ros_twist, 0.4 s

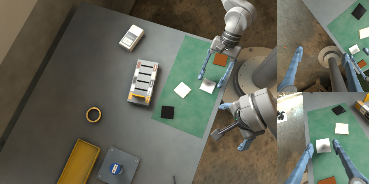R 478 59 35, 51 49 -71, 69 -72 1, 62. L 504 260 155, 0 0 -100, 0 -100 0, 124. Camera 724 305 962, 4 -31 -95, -94 31 -14

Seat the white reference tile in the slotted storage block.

right_twist: {linear: {x: -0.004, y: -0.001, z: -0.033}, angular: {x: 0.00, y: 0.00, z: 0.00}}
right_gripper: {position: 0.062}
left_twist: {linear: {x: 0.000, y: 0.000, z: 0.000}, angular: {x: 0.00, y: 0.00, z: 0.00}}
left_gripper: {position: 0.124}
